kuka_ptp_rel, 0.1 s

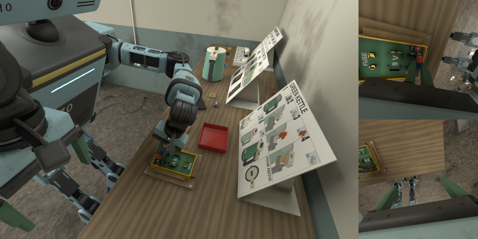R joints 139 62 -82 122 -66 107 -116, 381 -281 286, 1 1 -100, 0 -100 -1, 110. L joints 109 17 -91 90 102 -89 -18, 433 24 56, -33 -5 -94, -94 3 33, 13. Torso joints 407. Base. Camera 611 -370 560, -22 75 -63, 95 31 4

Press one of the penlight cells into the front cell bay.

L: PTP_REL {A1 -0.11, A2 -0.06, A3 -0.05, A4 -0.08, A5 -0.11, A6 0.07, A7 -0.03}
L: GRIP(0.0)
